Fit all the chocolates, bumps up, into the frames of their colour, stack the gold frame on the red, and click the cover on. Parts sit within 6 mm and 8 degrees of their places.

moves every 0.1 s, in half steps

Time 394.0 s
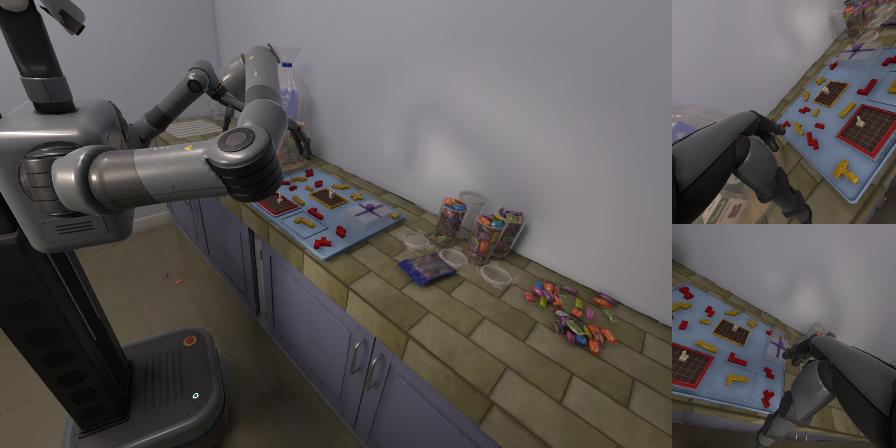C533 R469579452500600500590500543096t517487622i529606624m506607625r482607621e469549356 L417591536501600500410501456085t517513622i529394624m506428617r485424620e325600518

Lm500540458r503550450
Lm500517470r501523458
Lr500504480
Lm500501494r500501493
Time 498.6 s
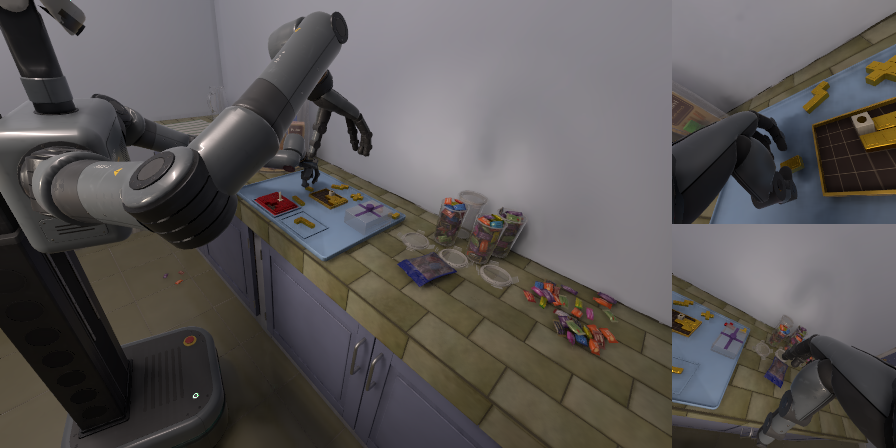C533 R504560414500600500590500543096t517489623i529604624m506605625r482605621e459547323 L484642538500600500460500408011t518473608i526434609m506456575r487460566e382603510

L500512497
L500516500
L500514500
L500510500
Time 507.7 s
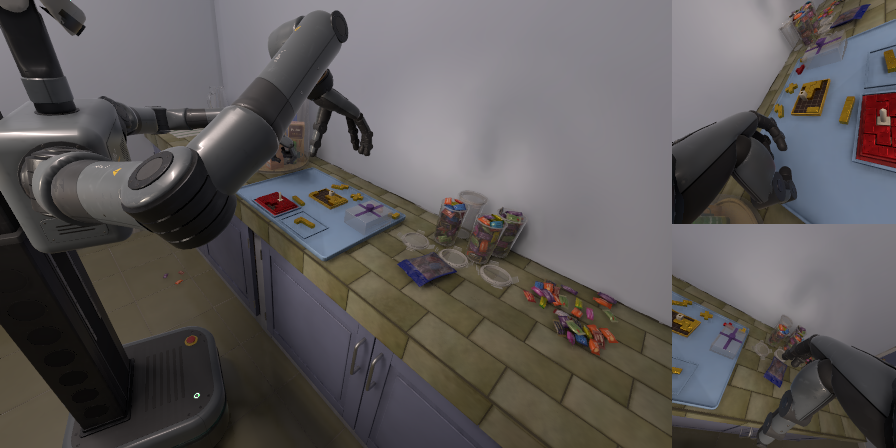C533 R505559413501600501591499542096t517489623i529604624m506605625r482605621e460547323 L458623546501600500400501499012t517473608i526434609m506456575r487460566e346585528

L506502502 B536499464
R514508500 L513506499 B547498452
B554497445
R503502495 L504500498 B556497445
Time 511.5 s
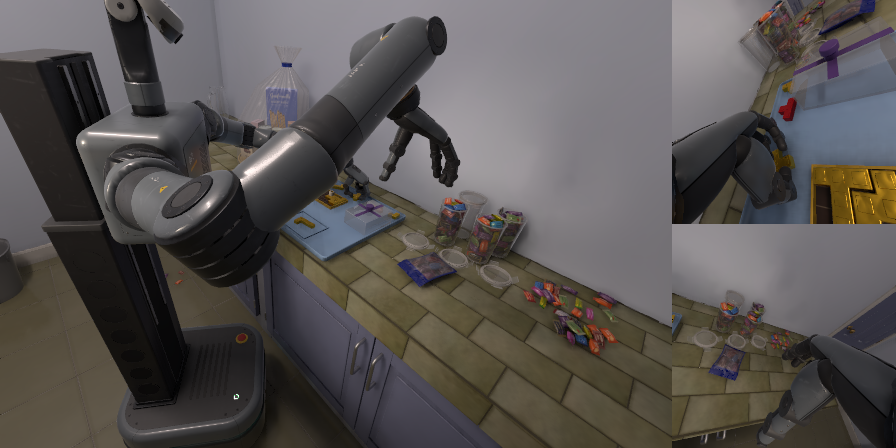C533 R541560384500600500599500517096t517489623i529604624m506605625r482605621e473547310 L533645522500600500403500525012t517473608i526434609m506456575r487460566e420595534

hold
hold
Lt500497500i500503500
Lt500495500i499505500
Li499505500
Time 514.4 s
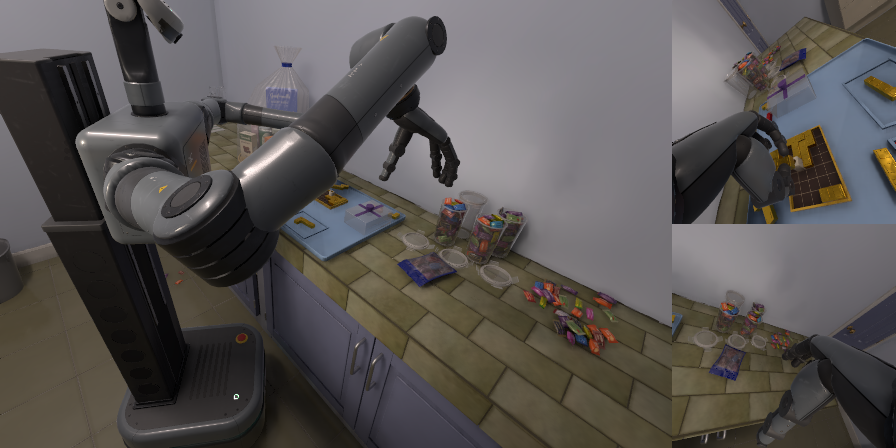C533 R541560384500600500599500517096t517489623i529604624m506605625r482605621e473547310 L503628524500600501415500553004t517469608i525442610m506455563r486457557e394575541

L448524502497516501500
L474536501497508501500
L491540501
L499526502
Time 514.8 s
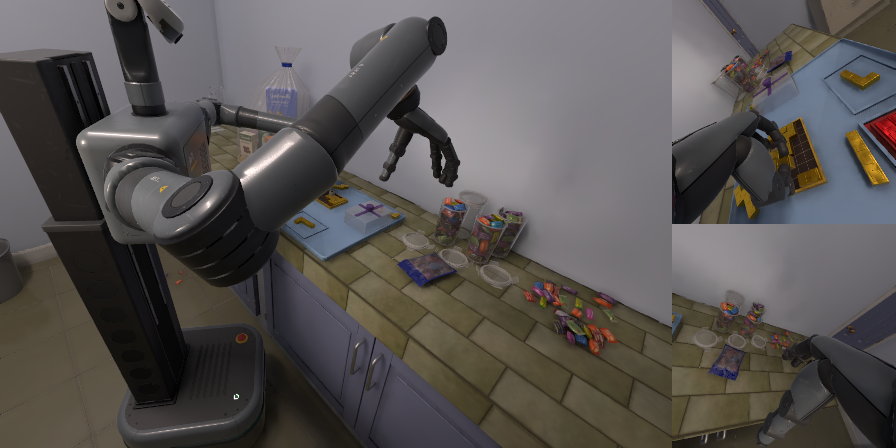C533 R541560384500600500599500517096t517489623i529604624m506605625r482605621e473547310 L496636524500600500420500560004t517469608i525442610m506455563r486457557e389577540

hold
hold
hold
L500500500
L500504500
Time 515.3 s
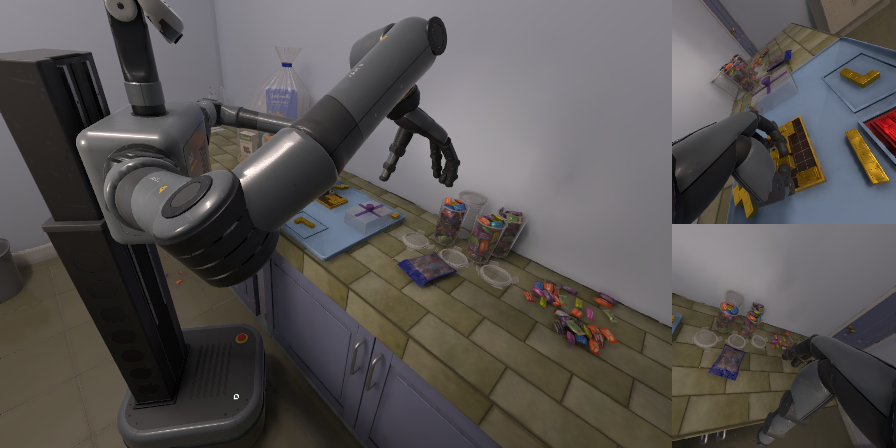C533 R541560384500600500599500517096t517489623i529604624m506605625r482605621e473547310 L496636524500600500420500560004t517469608i525442610m506455563r486457557e390577540

L498508499e502496501
L498510499
L500510500
L501510498
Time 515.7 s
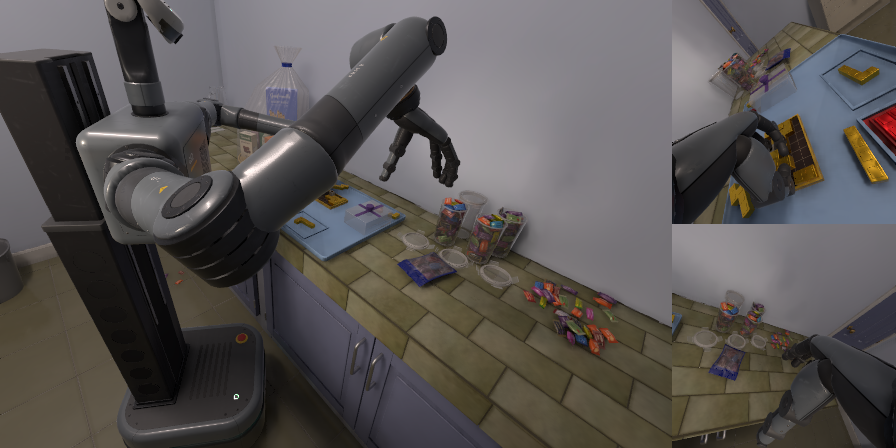C533 R541560384500600500599500517096t517489623i529604624m506605625r482605621e473547310 L496638524500600500420500560004t517469608i525442610m506455563r486457557e390577540

L501510498
L501508498
L503508499
L500510500
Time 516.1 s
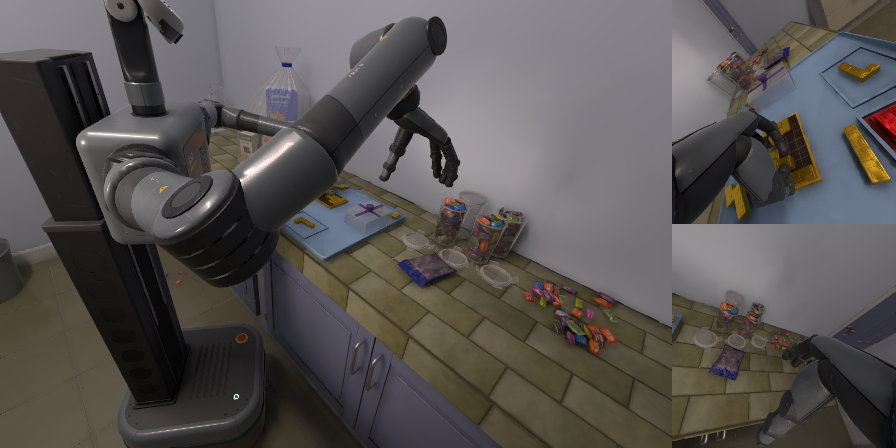C533 R541560384500600500599500517096t517489623i529604624m506605625r482605621e473547310 L496641524500600500420500560004t517469608i525442610m506455563r486457557e390578540

L500508500
L501506498
L501504498
L501506498
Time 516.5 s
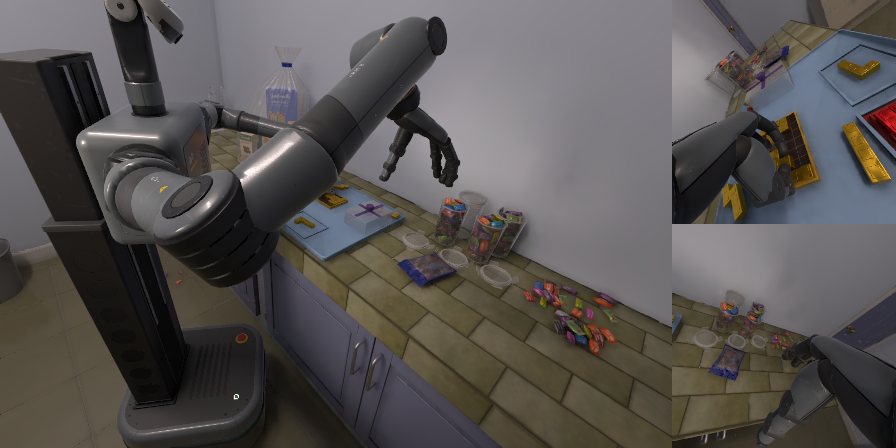C533 R541560384500600500599500517096t517489623i529604624m506605625r482605621e473547310 L496642523500600500420500560004t517469608i525442610m506455563r486457557e390579540

L498508499
L494506498
L494504498
L496502499
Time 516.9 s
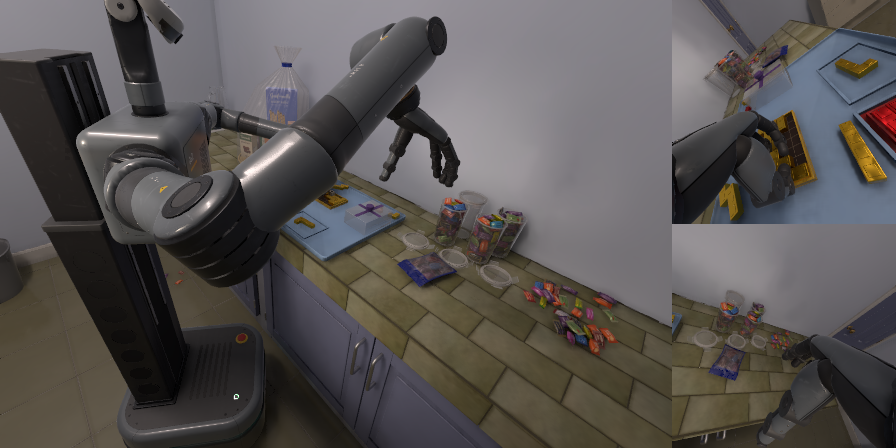C533 R541560384500600500599500517096t517489623i529604624m506605625r482605621e473547310 L495643523500600500420500560004t517469608i525442610m506455563r486457557e390580540

L498502499
hold
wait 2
Lt501496498i500504498
Lt500501500i500501500
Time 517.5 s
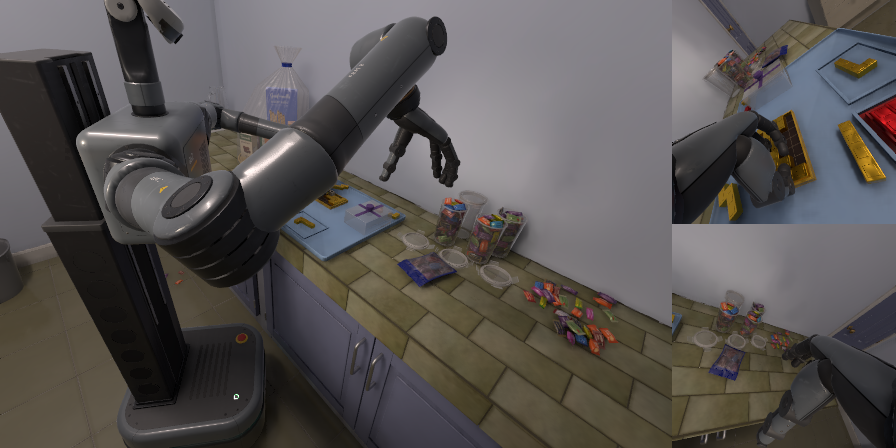C533 R541560384500600500599500517096t517489623i529604624m506605625r482605621e473547310 L495643523500600500420500560004t517469608i525442610m506455563r486457557e390580540

Li500499500
Lt500502500i500498500
Lt500503500i500497500
Lt500503500i500494500m500501505r500502504
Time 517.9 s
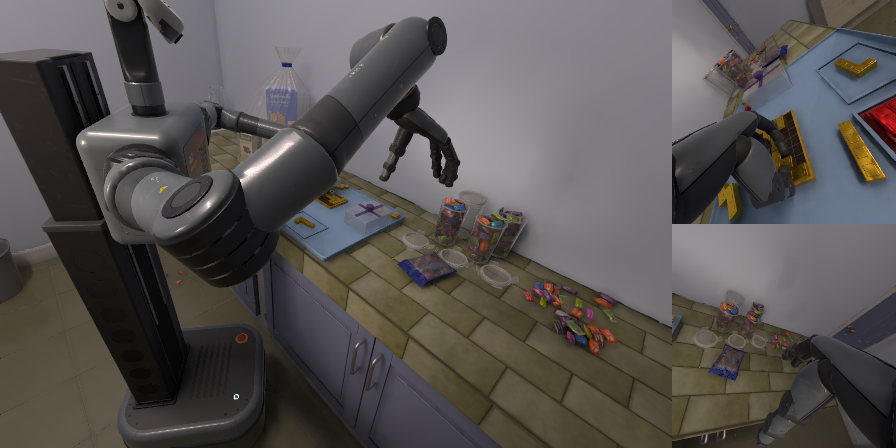C533 R541560384500600500599500517096t517489623i529604624m506605625r482605621e473547310 L495643523500600500420500560006t517470608i525441610m506455563r486457557e390580540

Lt500501500i500495499m500500506r500503506
Li500497499m500500506r500502507
Lm500500506r500501505
Lm500501505r500500504
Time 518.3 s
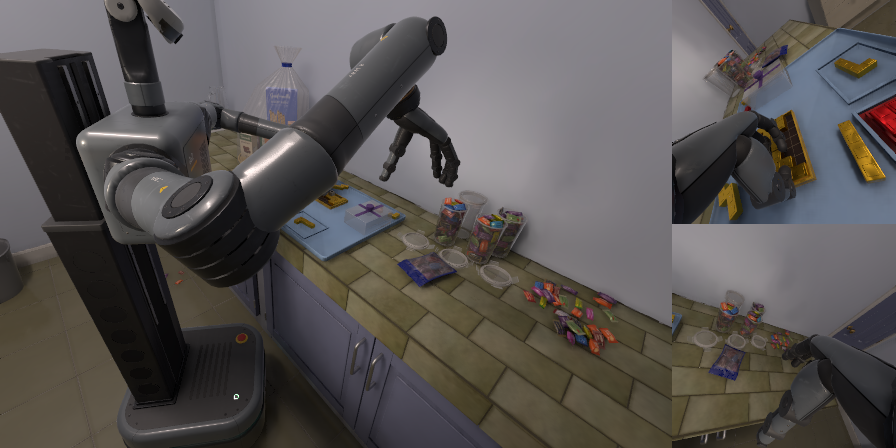C533 R541560384500600500599500517096t517489623i529604624m506605625r482605621e473547310 L495643523500600500420500559010t517472608i526436609m506456571r487460564e390580540

L500490500
L502472501500498500500m500500502
L505460504500488500500
L511460510500472500500
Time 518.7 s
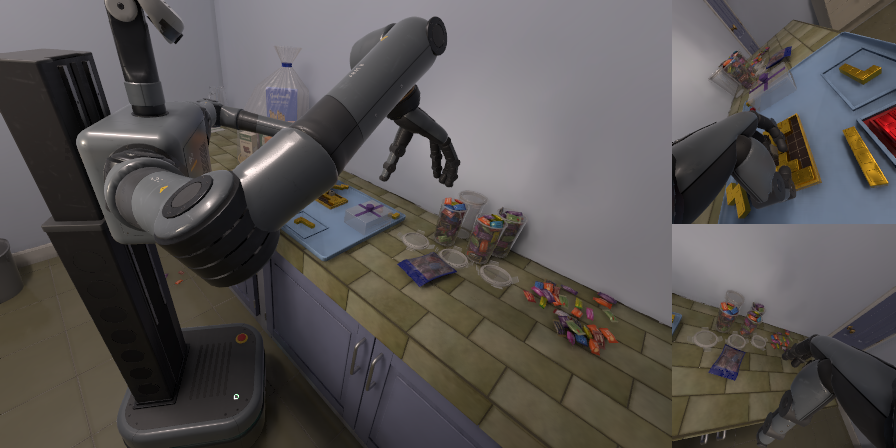C533 R541560384500600500599500517096t517489623i529604624m506605625r482605621e473547310 L496640523500600500419500558009t517472608i526436609m506456574r487460566e389577540

L518472520502454501500t500506500i500494500
L525484524502440501500t500511501i501489500
L528494527501432498500
L530498528501428498500t501505499
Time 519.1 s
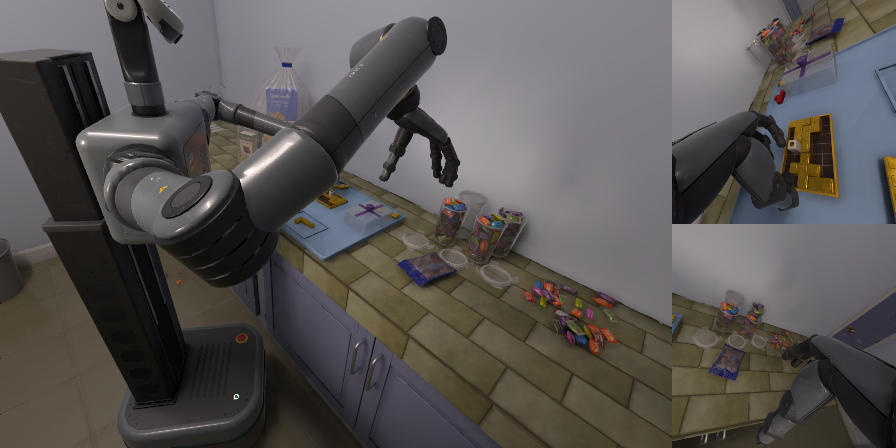C533 R541560384500600500599500517096t517489623i529604624m506605625r482605621e473547310 L501634529499600500401499517023t517481609i526426609m506456575r487460566e389572540

L530500530501428498500
L530500530501426498500
L530500530502426501500
L530500528502426501500
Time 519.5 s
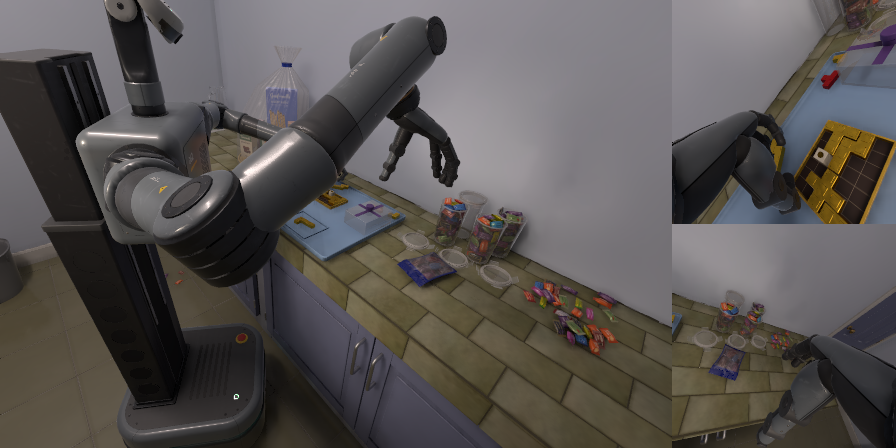C533 R541560384500600500599500517096t517489623i529604624m506605625r482605621e473547310 L507634535499600500407499463025t518482607i527425609m506456575r487460566e394580540

L530502528503426499500
L530502530503426499500
L530502530502428501500
L532504529502428501500
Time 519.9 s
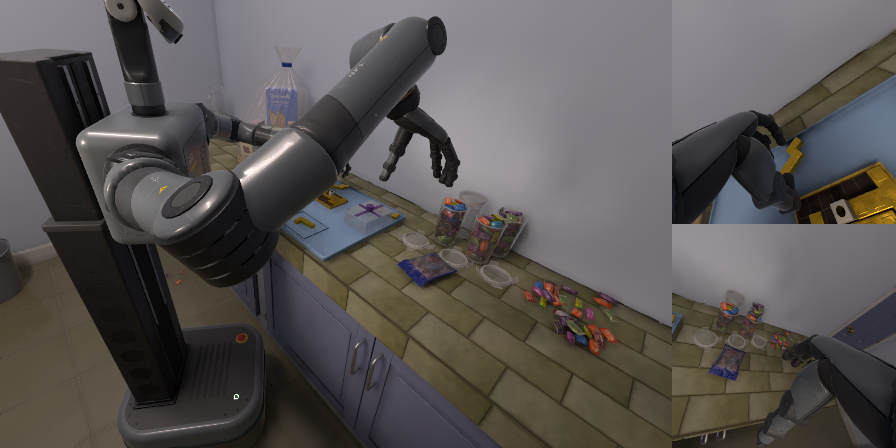C533 R541560384500600500599500517096t517489623i529604624m506605625r482605621e473547310 L514634542500600500441500419025t518482607i527425609m506456575r487460566e408592537

L529510525502432501500e579532476
L522520521502442501500e569524474
L516530514502458501500e549522477
L508536507500478500500
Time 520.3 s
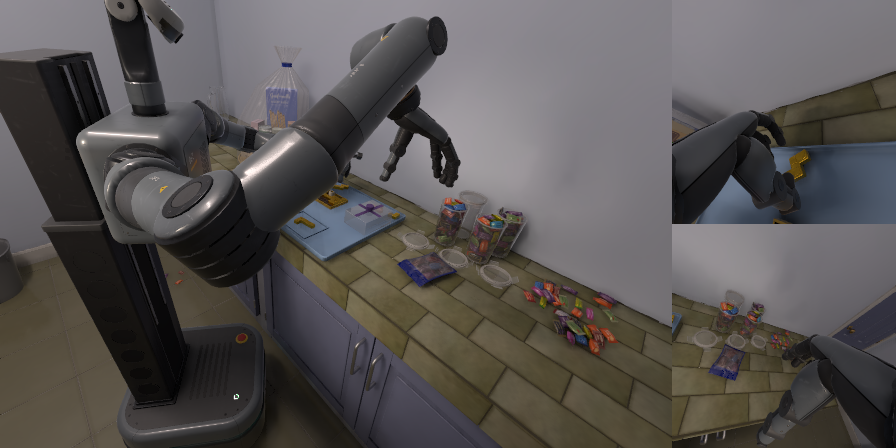C533 R541560384500600500599500517096t517489623i529604624m506605625r482605621e473547310 L519638547500600500480500402025t518482607i527425609m506456575r487460566e423598532

L503530503500490500500
hold
L500502500
hold
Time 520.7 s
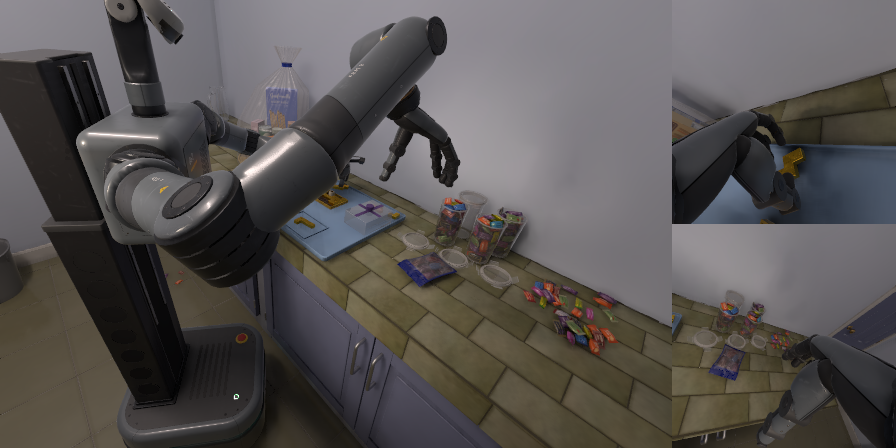C533 R541560384500600500599500517096t517489623i529604624m506605625r482605621e473547310 L519642547500600500485500401025t518482607i527425609m506456575r487460566e424600531

hold
L500506500
L501512498
L501514498
L500514500
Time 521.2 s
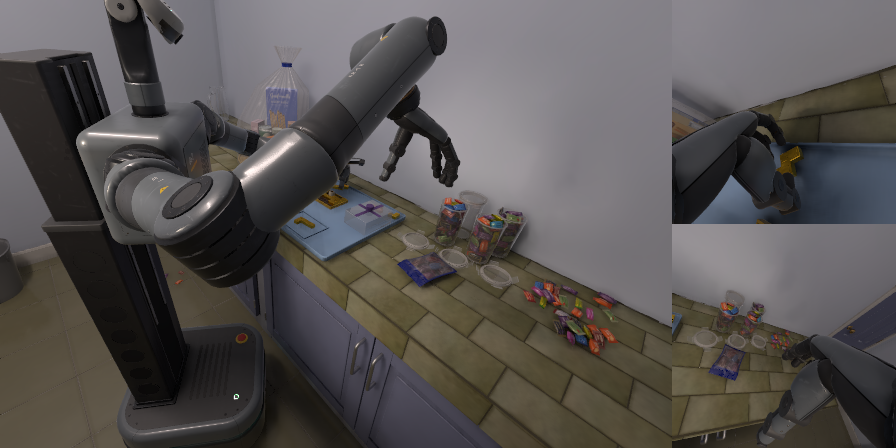C533 R541560384500600500599500517096t517489623i529604624m506605625r482605621e473547310 L520644547500600500485500401025t518482607i527425609m506456575r487460566e424600530

L500510500
L498506499
hold
L500502500
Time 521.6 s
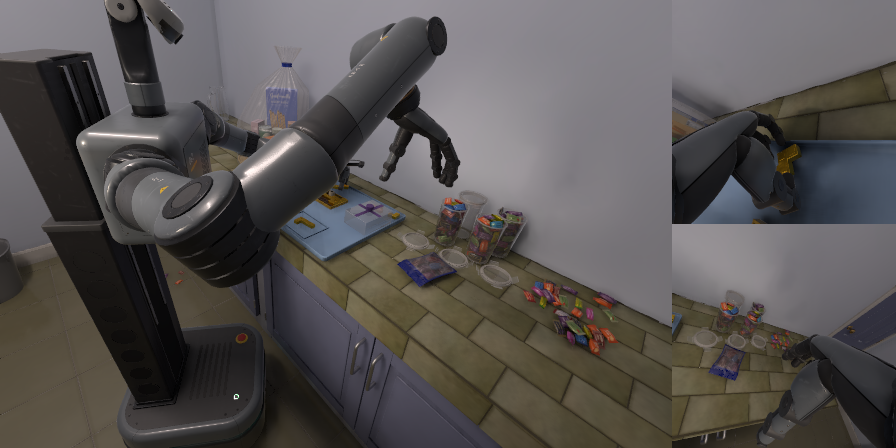C533 R541560384500600500599500517096t517489623i529604624m506605625r482605621e473547310 L519646547500600500485500401025t518482607i527425609m506456575r487460566e424601530

Lt500498500i500503500
Lt500495500i500505500
hold
Li500505500
Li500505500
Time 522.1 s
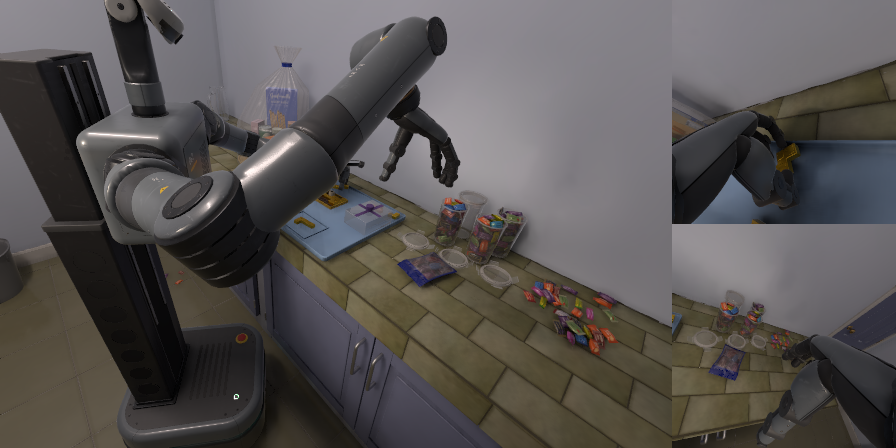C533 R541560384500600500599500517096t517489623i529604624m506605625r482605621e473547310 L520646547500600500485500401018t518478607i526430609m506456575r487460566e424601530

Lt500501500i500500501
Li500501499m500500499
Lt500498499i500502498m500500497r500500498
Lr500500497
Lt500497499i500504499m500500497
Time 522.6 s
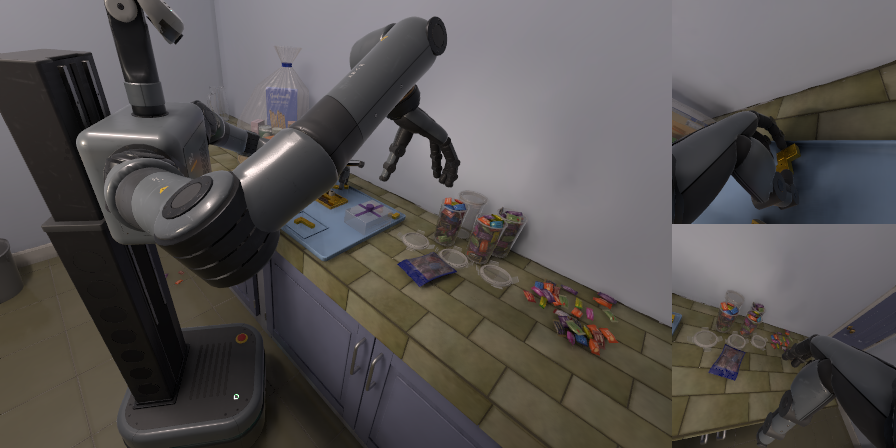C533 R541560384500600500599500517096t517489623i529604624m506605625r482605621e473547310 L520646547500600500485500401017t518477607i526432608m506456572r487460565e424601530

Lm500500497r500500497
Lm500500497
Lt500497499m500500497r500499498
Li499505499m500500497r500499498
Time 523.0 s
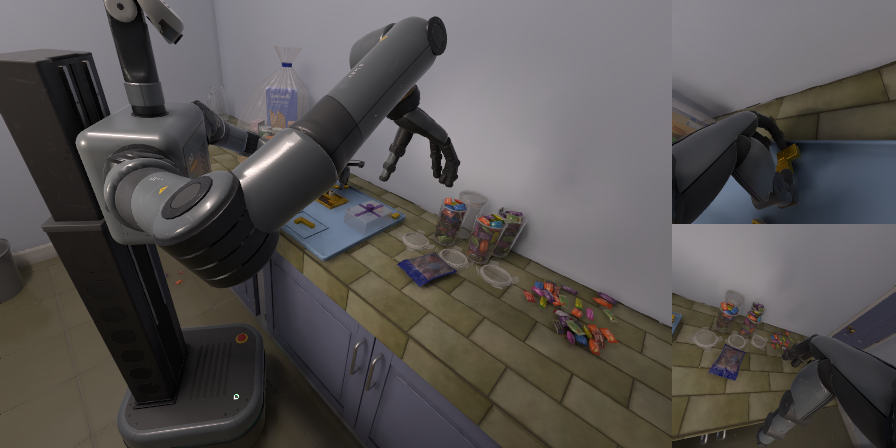C533 R541560384500600500599500517096t517489623i529604624m506605625r482605621e473547310 L520646547500600500485500401017t517477607i526432608m506456569r487459562e424601530

Lt500496499i499506499m500500497r500499497
L500498500
L500482500i500506498m500499498r500499497
L500462500500504500500
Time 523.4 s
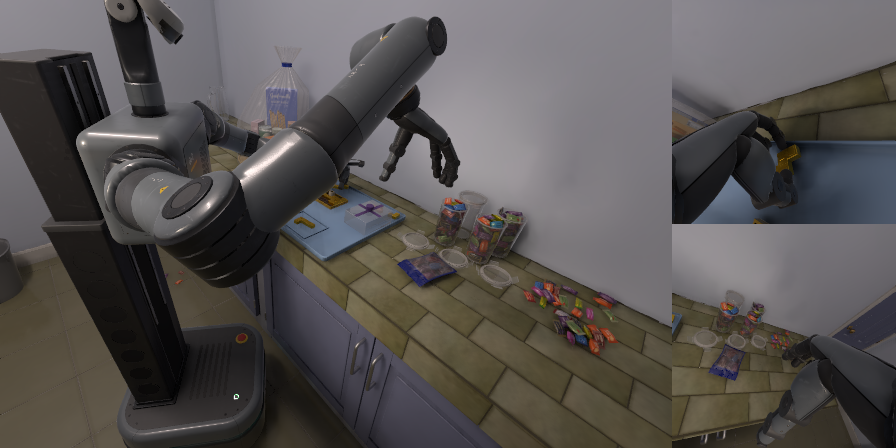C533 R541560384500600500599500517096t517489623i529604624m506605625r482605621e473547310 L520645547500600500485500401016t517477608i526432609m506456566r487458559e424601530

L498450495500516500500
L493450491500530500500
L488462487500548500500t501495498m500500499r500500499
L485474484498562499500e438460529
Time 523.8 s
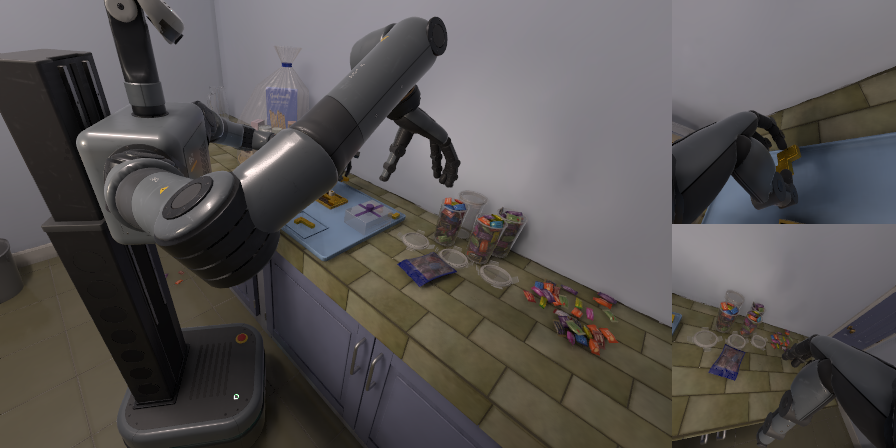C533 R541560384500600500599500517096t517489623i529604624m506605625r482605621e473547310 L518635545500600500463500407017t517477608i526432609m506455565r486457557e418596534

L483486481497570501500
L484492479498572499500
L484498479498572499500
L484498479498572499500
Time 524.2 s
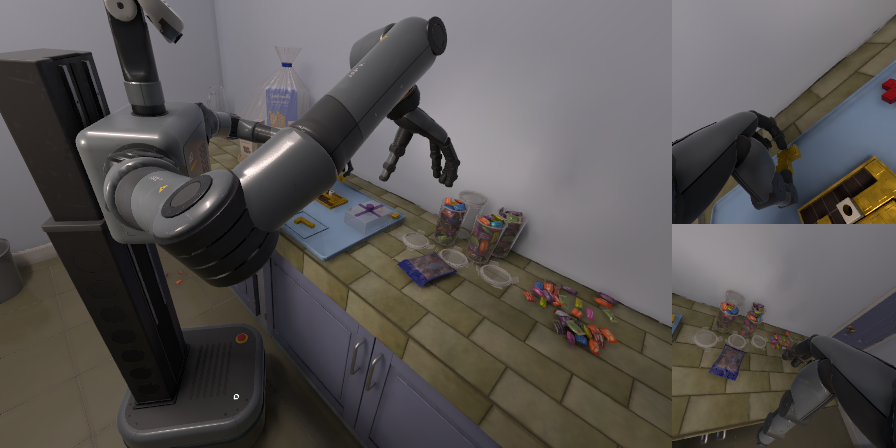C533 R541560384500600500599500517096t517489623i529604624m506605625r482605621e473547310 L515633541500600500425500434017t517477608i526432609m506455564r486458556e404587539

L483498481498572499500
L483500481498570499500
L483500481498570499500
L483498481500572500500
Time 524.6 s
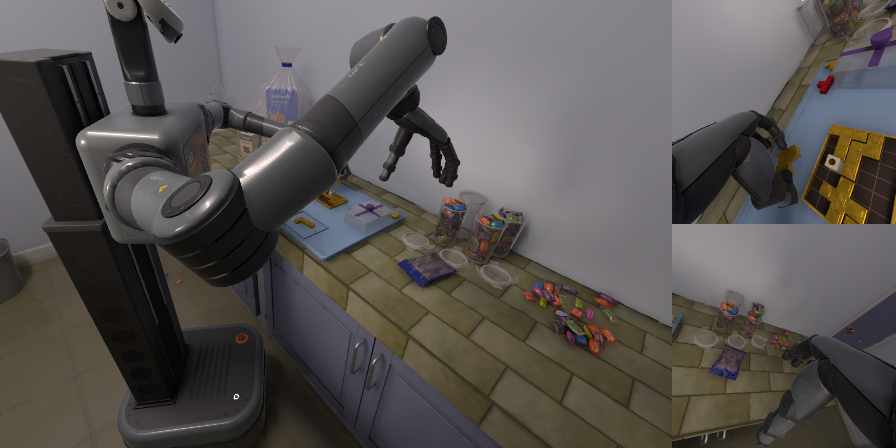C533 R541560384500600500599500517096t517489623i529604624m506605625r482605621e473546310 L511633537500600500402500483017t517477608i526432609m506455564r486458556e397577541

L485498482500570500500
L485500482497570501500
L483500483499572502500
L483500481499572502500
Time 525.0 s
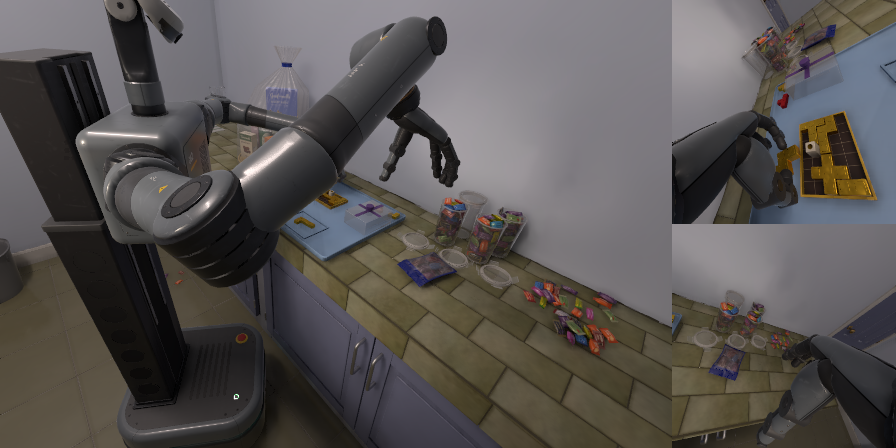C533 R541560384500600500599500517096t517489623i529604624m506605625r482605621e473546310 L508633532500600500407500536017t517477608i526432609m506455564r486458556e398575541

L484500479497572501500
L484500479497572501500
L484500479499574502500
L484500479499574502500
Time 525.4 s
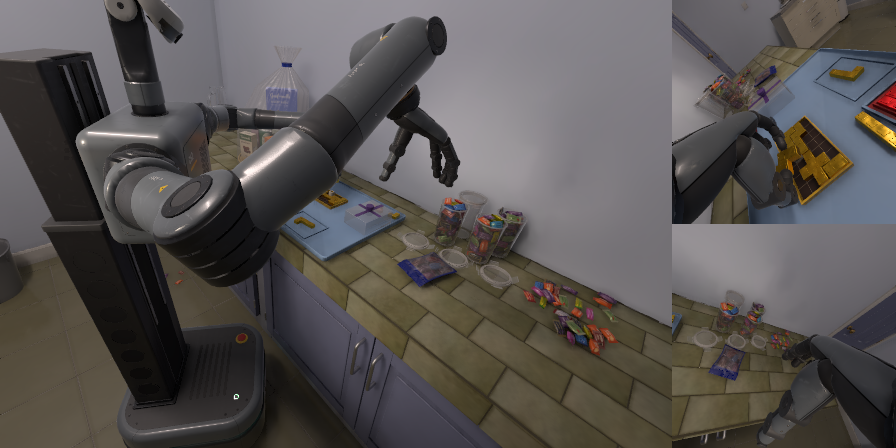C533 R541560384500600500599500517096t517489623i529604624m506605625r482605621e473546310 L504633527500600500445500583017t517477608i526432609m506455564r486458556e405582540

L482500479499572502500
L482500479499572502500
L484500479499572502500
L484500479502572501500
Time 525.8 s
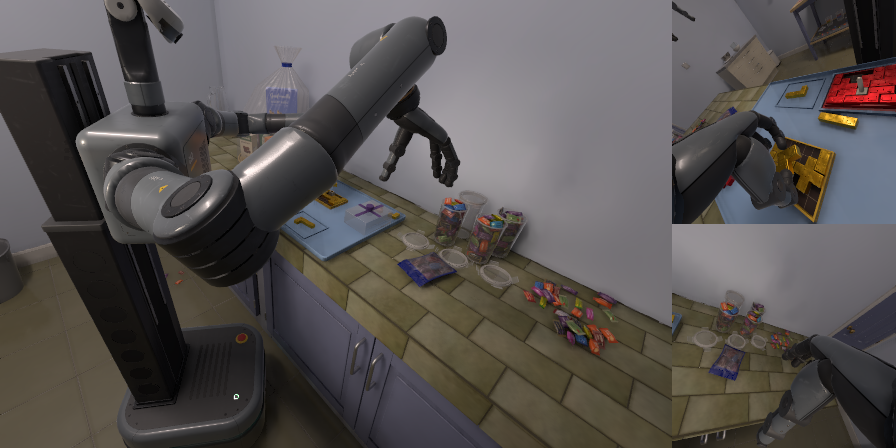C533 R541560384500600500599500517096t517489623i529604624m506605625r482605621e473546310 L500633523500600499497501600017t517477608i526432609m506455564r486458556e415586538

L483502481502572501500
L483504481499570502500e541494492
L485510482499562502500e535478498
L488518485502552501500e528474500
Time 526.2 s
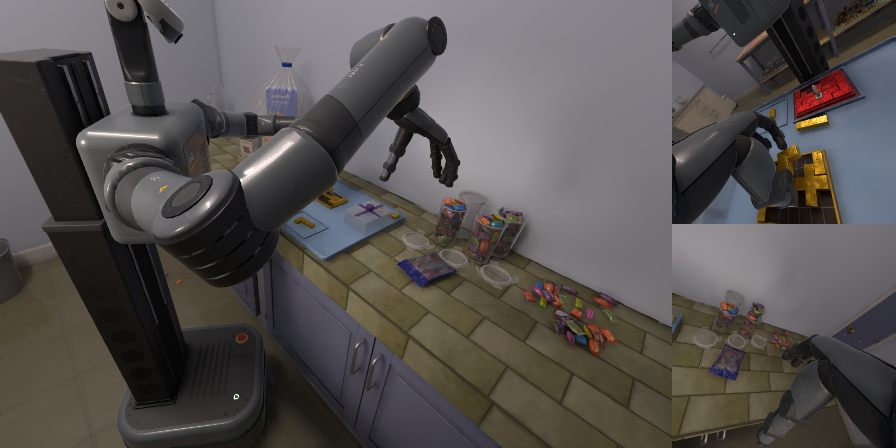C533 R541560384500600500599500517096t517489623i529604624m506605625r482605621e473547310 L497633519500600500542500591017t517477608i526432609m506455564r486458556e424585537

L491528490500534500500e517482500
L495532496500516500500e511488500
L498522499500506500500e504494499
hold
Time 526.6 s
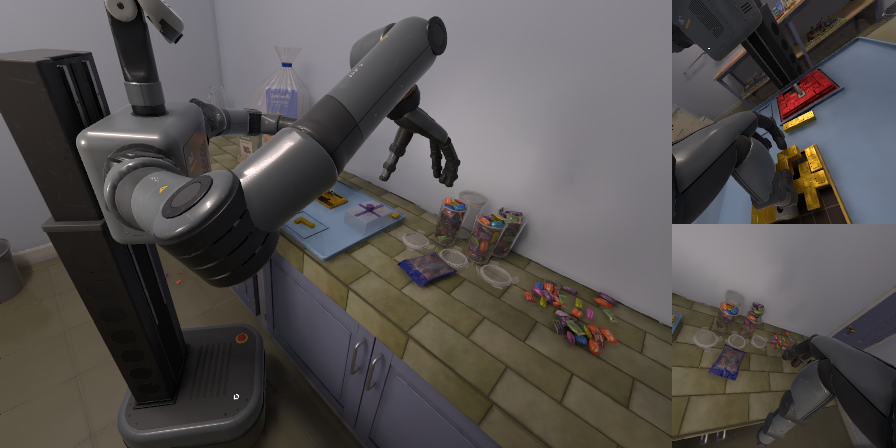C533 R541560384500600500599500517096t517489623i529604624m506605625r482605621e473547310 L495639517500600500561500579017t517477608i526432609m506455564r486458556e427582536

hold
hold
L498502499
L498506499
L498508499
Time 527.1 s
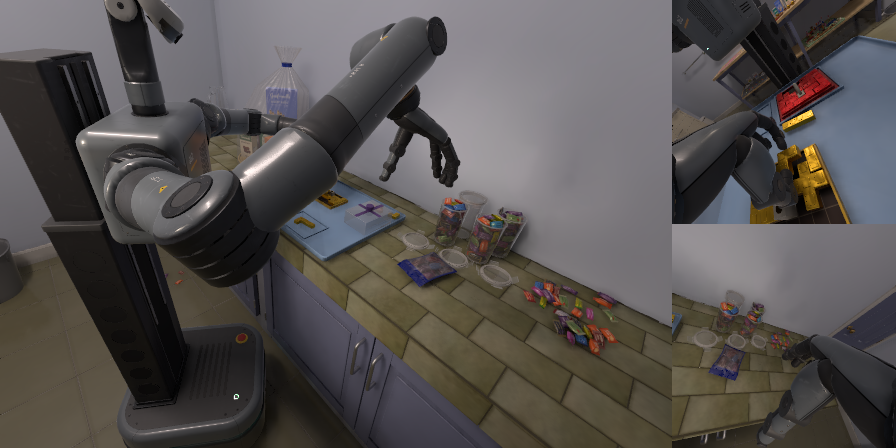C533 R541560384500600500599500517096t517489623i529604624m506605625r482605621e473547310 L495640517500600500561500579017t517477608i526432609m506455564r486458556e426582536

L498510499
L499508502t502495498m500500499
L502506505
L504504506
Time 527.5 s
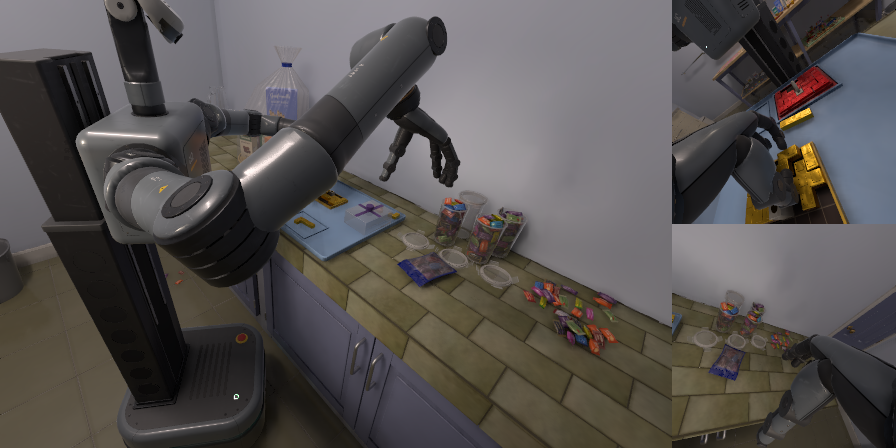C533 R541560384500600500599500517096t517489623i529604624m506605625r482605621e473547310 L495642518500600500561500579017t518477608i526432609m506455563r486458556e427583536

L502506505
L500506500
L501506498
L501502498
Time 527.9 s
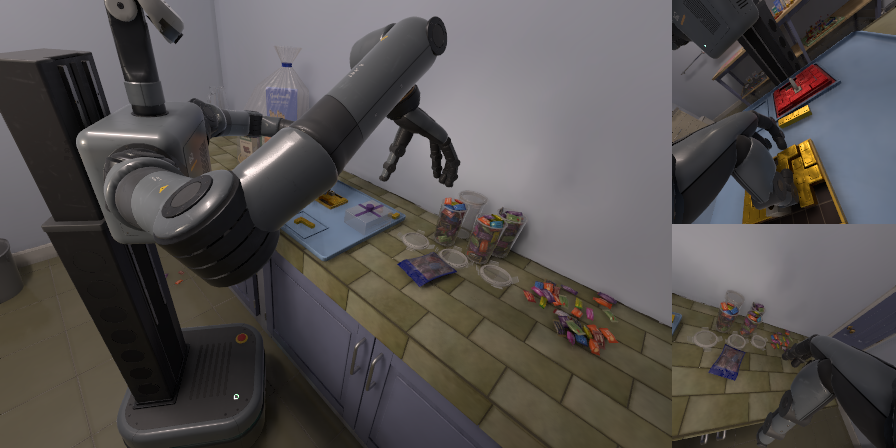C533 R541560384500600500599500517096t517489623i529604624m506605625r482605621e473547310 L496644518500600500561500579017t518477608i526432609m506455563r486458556e427584536

L501500498
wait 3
Lt501498499i500503499
Lt499500500i500501500
Lt500501500i500499500
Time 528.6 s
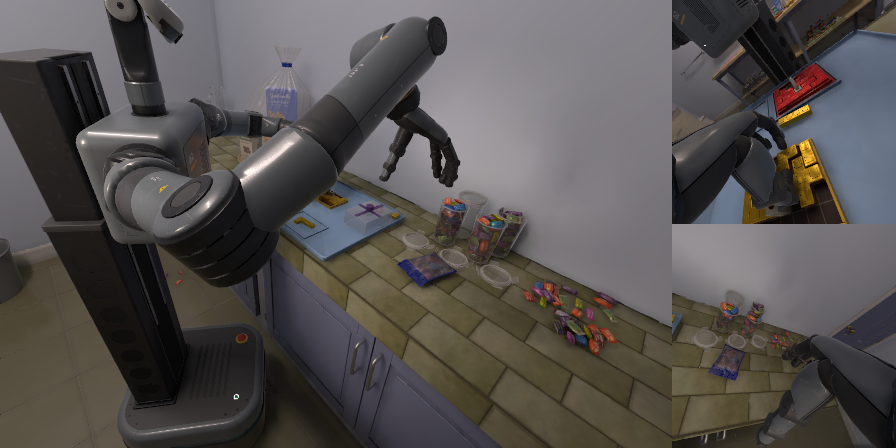C533 R541560384500600500599500517096t517489623i529604624m506605625r482605621e473547310 L496644518500600500561500579017t518477608i526432609m506455563r486458556e427584536

Lt500502500i500498500
Lt500504500i500496500m500500501r500500501
Lt500503500i500496500m500501505r500501505
Lm500502507r500503506
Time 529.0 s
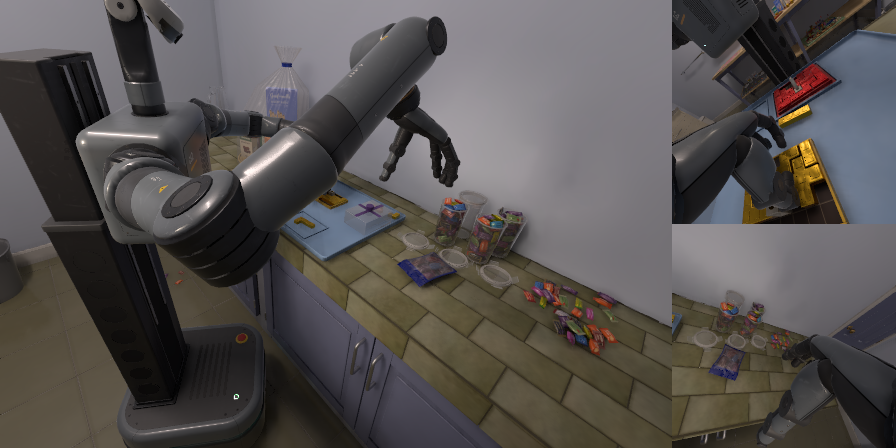C533 R541560384500600500599500517096t517489623i529604624m506605625r482605621e473547310 L496644518500600500561500579022t517480608i526428609m506455565r487458558e427584536

Lm500501508r500502507
Lm500500506r500501505
Lm500499504r500500504
L500488500
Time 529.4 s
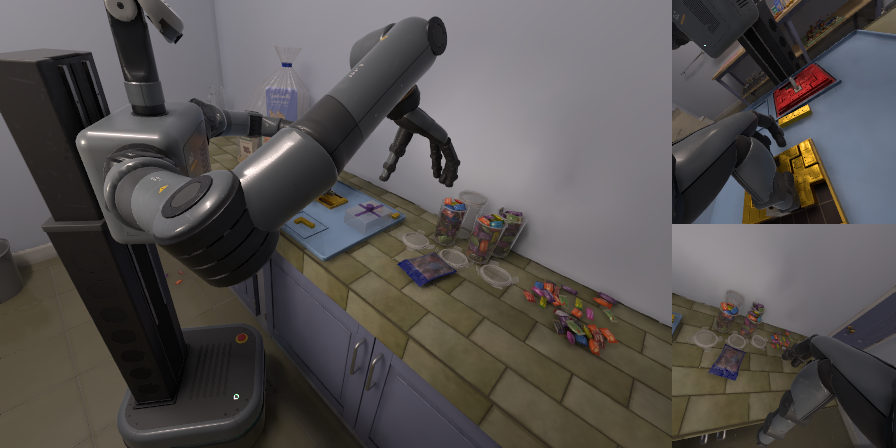C533 R541560384500600500599500517096t517489623i529604624m506605625r482605621e473547310 L496644518500600500561500579022t517481608i526427609m506456573r487460565e427584536

L500470500m500500501
L505452498500496500500m500500501
L517444494500488500500
L537454486500474500500t500502500i500498500
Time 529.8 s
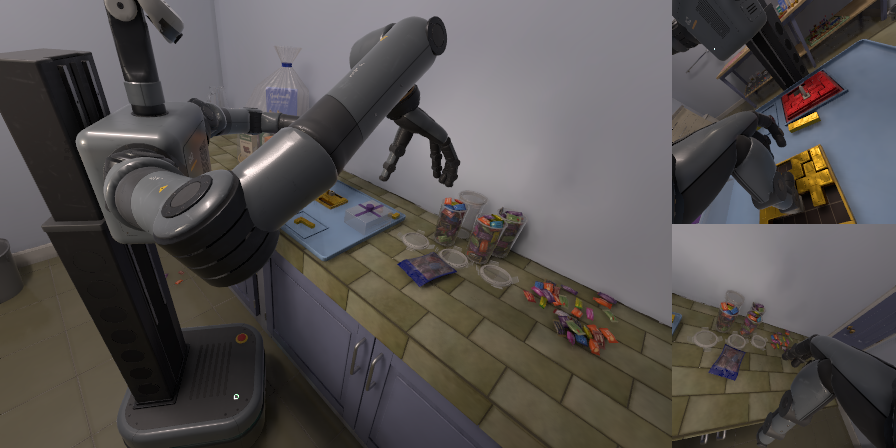C533 R541560384500600500599500517096t517489623i529604624m506605625r482605621e473547310 L497634517501600500558500581022t517481608i526427609m506456575r487460566e428581536

L562472476500458500500
L582488468500444500500
L596496465500434500500
L601500462500430500500e537506480
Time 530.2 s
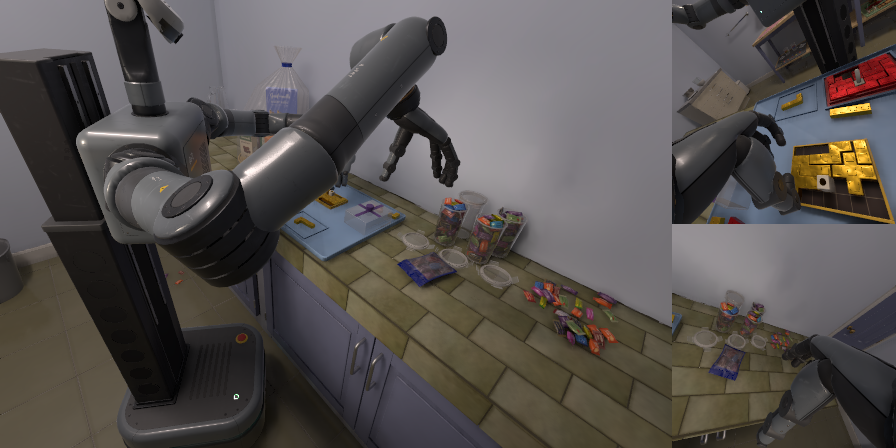C533 R541560384500600500599500517096t517489623i529604624m506605625r482605621e473547310 L514630511500600500522500598025t517482608i527425610m506456575r487460566e436583533

L601502462501428498500
L603500463501428498500
L604500461501428498500
L604502461503428497500
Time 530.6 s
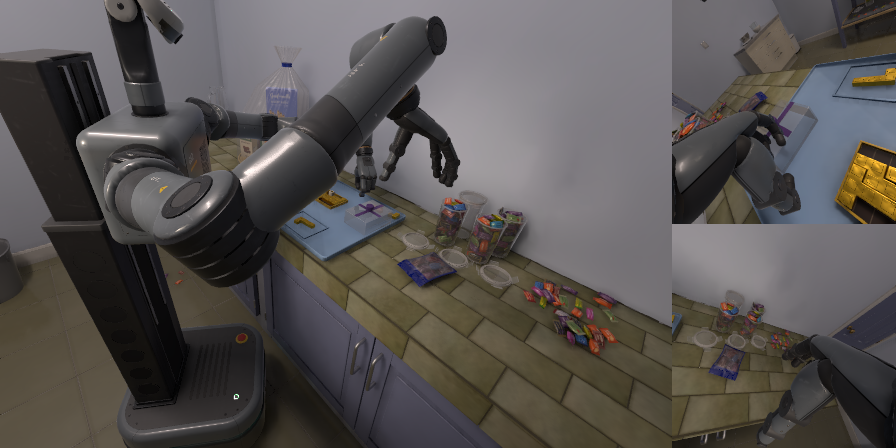C533 R541560384500600500599500517096t517489623i529604624m506605625r482605621e473547310 L537630502499600500468500595025t517482608i527425610m506456575r487460566e444584527

L604502461503428497500
L598502464501430496500
L593506466501434496500e538498467
L577520471501446496500
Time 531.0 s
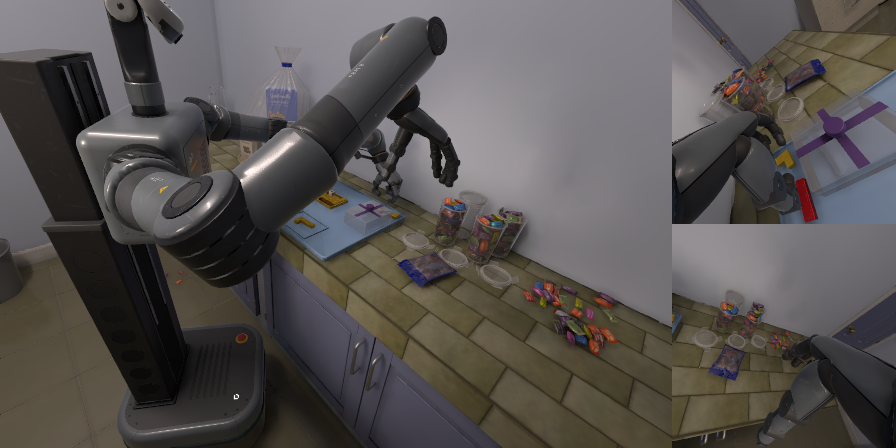C533 R541560384500600500599500517096t517489623i529604624m506605625r482605621e473547310 L558631494498600500425499566025t517482608i527425610m506456575r487460566e454584520

L552538481501464496500
L528550489501480496500
L511550498
L502538501501496498500
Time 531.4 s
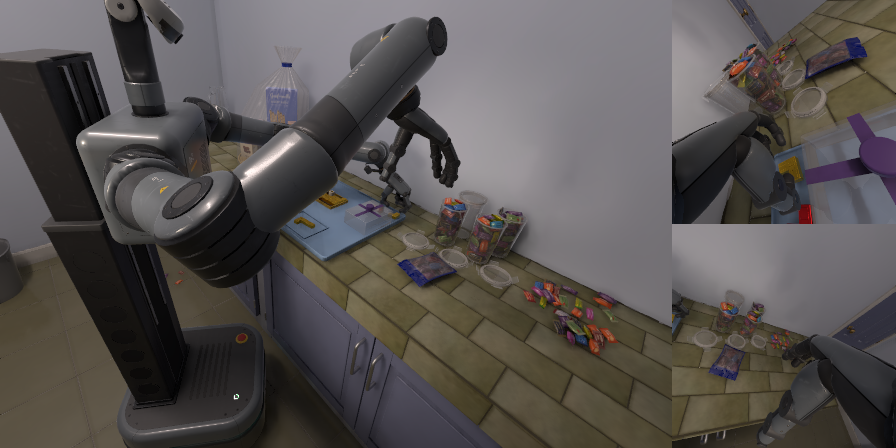C533 R541560384500600500599500517096t517489623i529604624m506605625r482605621e473547310 L566639491499600500414500552025t517482608i527425610m506456575r487460566e457588515

hold
hold
hold
hold
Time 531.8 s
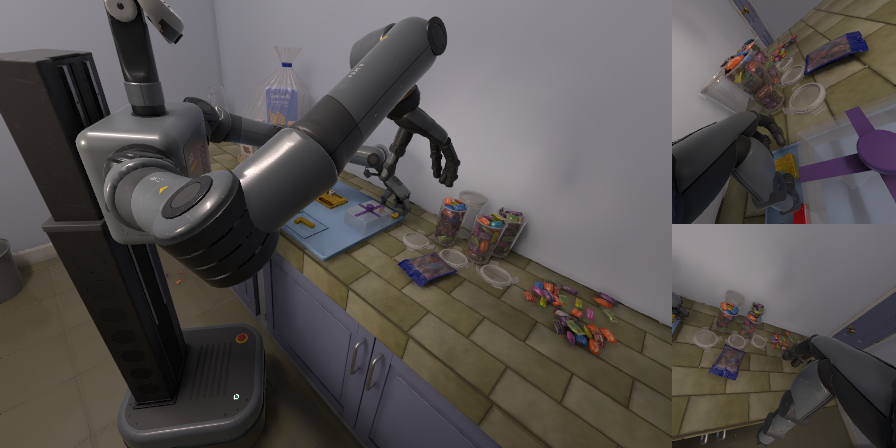C533 R541560384500600500599500517096t517489623i529604624m506605625r482605621e473547310 L566642491500600500414500551025t517482608i527425610m506456575r487460566e457589514

L499506502
L497512501500502500500
L498516499
L500516500
